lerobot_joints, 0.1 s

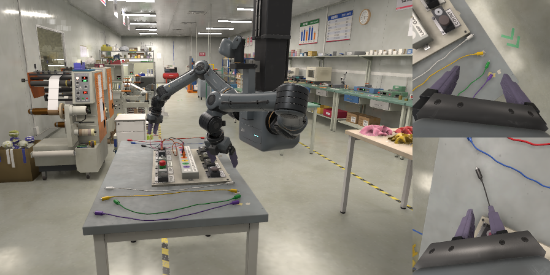R joints -21 132 -23 87 -31 29 1, 434 -686 942, 19 -14 -97, -92 -36 -13, 33. L joints 129 52 -116 127 -68 50 -157, 307 182 1000, -41 -28 -87, -57 82 0, 94. Torso joints 308. Base. Camera 815 1298 1408, -35 -91 -24, -93 36 1
{"right_j1.pos": -21.0, "right_j2.pos": 132.2, "right_j3.pos": -23.1, "right_j4.pos": 87.5, "right_j5.pos": -31.3, "right_j6.pos": 29.4, "right_j7.pos": 1.0, "right_grip.pos": 35, "left_j1.pos": 128.8, "left_j2.pos": 52.4, "left_j3.pos": -116.2, "left_j4.pos": 127.2, "left_j5.pos": -68.5, "left_j6.pos": 49.7, "left_j7.pos": -156.5, "left_grip.pos": 100, "t1.pos": 308.4, "forward.pos": 0.0, "left.pos": 0.0, "turn_left.pos": 0.0}

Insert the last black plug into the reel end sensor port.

{"right_j1.pos": -28.9, "right_j2.pos": 130.3, "right_j3.pos": -21.7, "right_j4.pos": 83.2, "right_j5.pos": -26.2, "right_j6.pos": 20.9, "right_j7.pos": -1.8, "right_grip.pos": 35, "left_j1.pos": 128.8, "left_j2.pos": 52.5, "left_j3.pos": -116.2, "left_j4.pos": 127.2, "left_j5.pos": -68.5, "left_j6.pos": 49.9, "left_j7.pos": -156.5, "left_grip.pos": 100, "t1.pos": 307.4, "forward.pos": 0.0, "left.pos": 0.0, "turn_left.pos": 0.0}
